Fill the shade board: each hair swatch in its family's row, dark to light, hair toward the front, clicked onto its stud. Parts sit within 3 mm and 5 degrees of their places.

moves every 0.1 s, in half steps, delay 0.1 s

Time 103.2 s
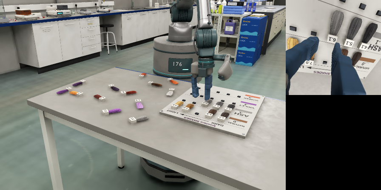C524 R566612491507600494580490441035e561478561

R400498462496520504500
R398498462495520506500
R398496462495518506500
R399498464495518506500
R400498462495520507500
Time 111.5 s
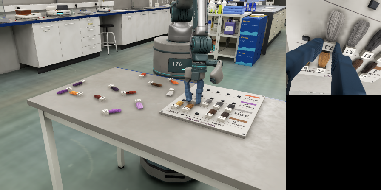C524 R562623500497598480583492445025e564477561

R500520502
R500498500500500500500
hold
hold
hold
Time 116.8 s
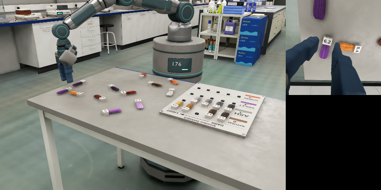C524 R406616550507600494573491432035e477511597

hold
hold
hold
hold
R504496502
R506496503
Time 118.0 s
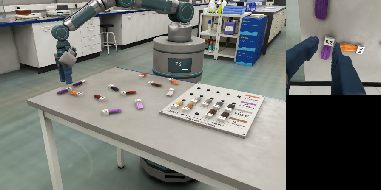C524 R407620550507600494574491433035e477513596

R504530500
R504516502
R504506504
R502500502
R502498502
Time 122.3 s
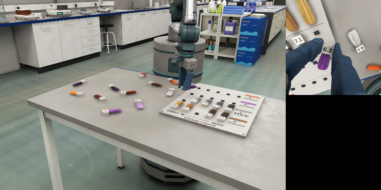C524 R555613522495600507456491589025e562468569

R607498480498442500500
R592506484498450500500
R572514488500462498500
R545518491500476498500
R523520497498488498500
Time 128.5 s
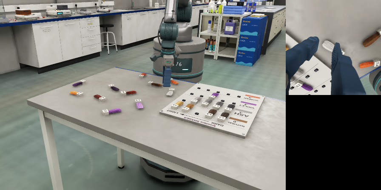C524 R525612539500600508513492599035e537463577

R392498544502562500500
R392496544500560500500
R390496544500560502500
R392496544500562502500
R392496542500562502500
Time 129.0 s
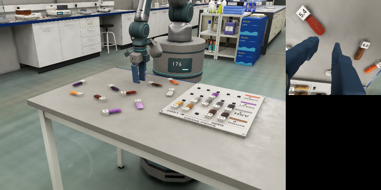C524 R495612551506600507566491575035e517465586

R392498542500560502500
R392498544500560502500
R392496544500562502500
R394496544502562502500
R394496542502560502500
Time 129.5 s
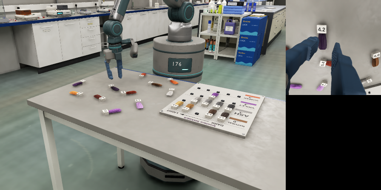C524 R465612563509600503596491525035e500470597

R392496542500560504500
R392496542500562504500
R394496544500562502500
R394496542500558502500
R407496538500552502500
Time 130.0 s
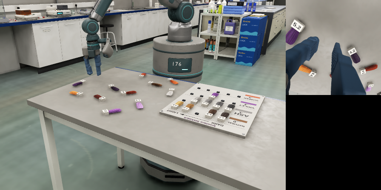C524 R435612574509600498594491467035e486479607

R426500530500544504500
R447510522500532504500
R464520516500520502500
R483516508500510502500
hold
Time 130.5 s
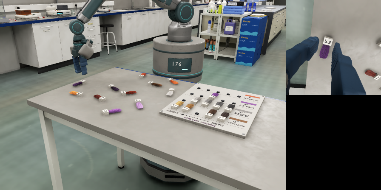C524 R419615580507600496578491439035e480487611

hold
hold
hold
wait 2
R504498500
hold
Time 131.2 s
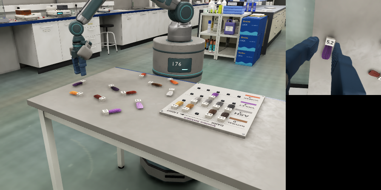C524 R419615580506600495578492438035e480486611

R504496502
hold
hold
R508526497
R513552493498498498500
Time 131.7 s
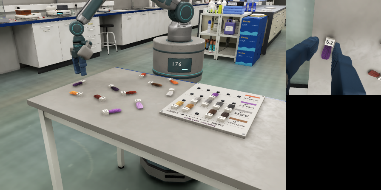C524 R419615580506600495578492438035e479487610

R511552495
R504532500
R502516502500500502500
R502506502
R502500500
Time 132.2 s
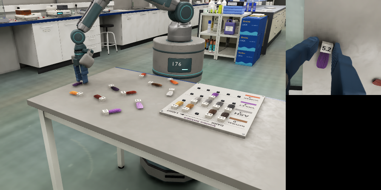C524 R420626579507600495579491439035e477493609

hold
hold
hold
R502496502500500500465
hold
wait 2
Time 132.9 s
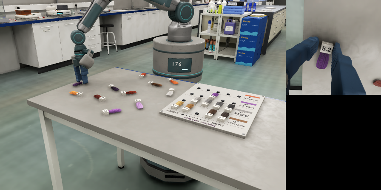C524 R420626579507600495579491439025e477493609

hold
hold
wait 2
R504478502
R508458499500498500500
R527448491500486500500
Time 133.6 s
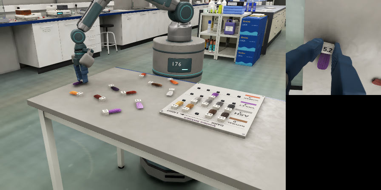C524 R421622579507600495579491440025e479490609

R552450482500474500500
R580458471500460500500
R601470461500448498500
R609482458500442498500
R611490458500442498500
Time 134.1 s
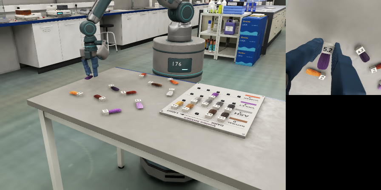C524 R443613570508600498597492476025e491476603

R611496458500442498500
R611498458500442498500
R611498458500442498500
R611496458500442498500
R611498458500442498500
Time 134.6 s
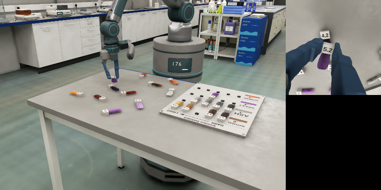C524 R473613558508600503595492531025e506468592

R611498458500442498500
R611498458500442498500
R611496458500442498500
R610496456500442498500
R610498456498442498500
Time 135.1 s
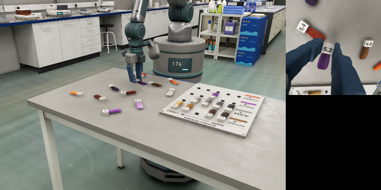C524 R506613545505600508559491580025e524465582

R611498458498442498500
R611498458500444500500
R611498458500444500500
R609498458500442498500
R610496456500442498500
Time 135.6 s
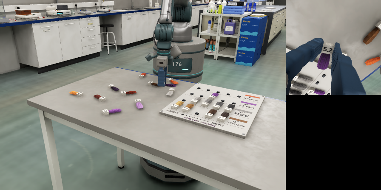C524 R533613535500600510514490599025e544465573

R610498456498442498500
R611498458498442498500
R609498458500442498500
R610496456500444500500
R610498456498444500500
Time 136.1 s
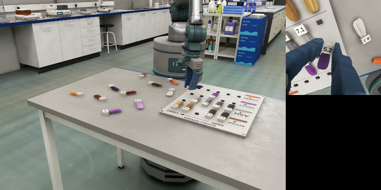C524 R562613523495599509459490591025e565468568

R610498456498442498500
R606498458500444498500
R591508464500452498500
R570518472498462498500
R542526483498476498500
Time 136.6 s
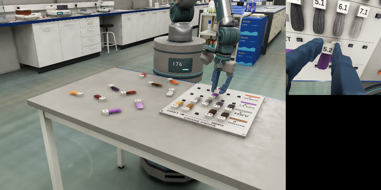C524 R589615512492599506422490561025e581475565

R521528492498488498500
R506518499
hold
R498496502500500500500
hold
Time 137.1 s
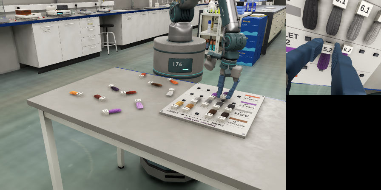C524 R592619511492600505418491557025e583478563

hold
hold
hold
R496498504
hold
hold
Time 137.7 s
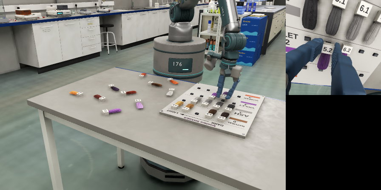C524 R591619511492600505418491557025e583478563

R498496502
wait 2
R498500502
R498504500
R498508498498498502500
R498508498
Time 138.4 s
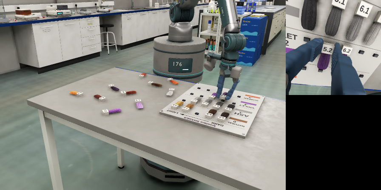C524 R591621510492600505418491557025e583479562

R498508502
R498508502
R498508502
R498508502
R498510502
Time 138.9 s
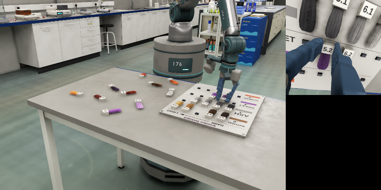C524 R591623510491600504418491556025e584481561

R500514502
R500518502
R498520502
R498498502
hold
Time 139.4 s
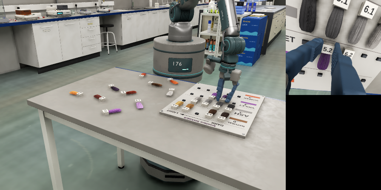C524 R591623510492600504418491556025e583481561

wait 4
R498494502
R498492502
hold
hold
R498492502500500500510
R498494504
hold
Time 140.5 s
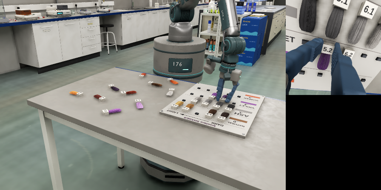C524 R591623510492600504418491556027e583481562

hold
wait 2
R498498502
hold
hold
R498476502
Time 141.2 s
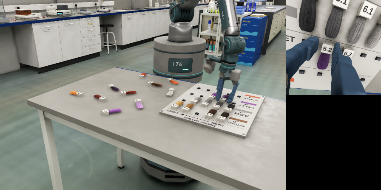C524 R591623510492600504418491556035e583481562

R493454505500502500500
R472446515500512500500
R447454524500522500500
R418470533500534500500
R396488544500544500500
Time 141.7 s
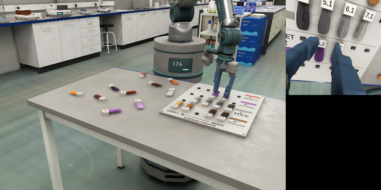C524 R583613513492600505425491566035e576471567

R386498549500548500500
R386498549502548500500
R388498549502548500500
R386498549500548500500
R386498549500548500500
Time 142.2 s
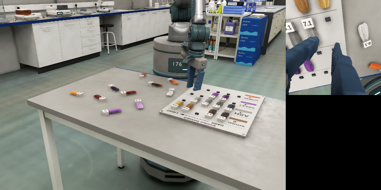C524 R553612526496600508462491592035e556465571

R388498549500548500500
R388498549502548502500
R388496549502548502500
R388498549500548502500
R388498549500546502500
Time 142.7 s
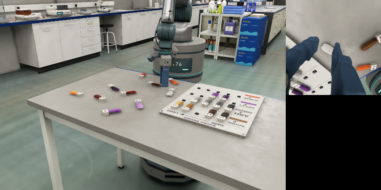C524 R522612539501600509507491599035e535464577

R388496547500546502500
R388496547500548502500
R388498547500548502500
R388498547500548502500
R390498548502548500500
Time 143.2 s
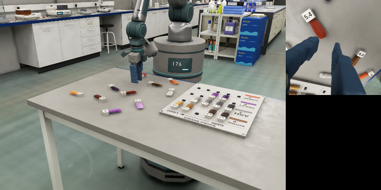C524 R491612552505600507550491586035e515465587

R392496546502546502500
R403496541500540502500
R421500535500534502500
R443512526500526502500
R464520516500516502500
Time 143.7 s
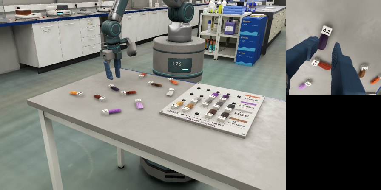C524 R465613563508600505579491561035e501470595

R483516508
R496502502502502502500
hold
hold
R502498502
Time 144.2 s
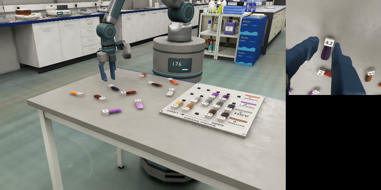C524 R462615564507600506582491557035e499472595

hold
R504498502
hold
R504498500
hold
hold
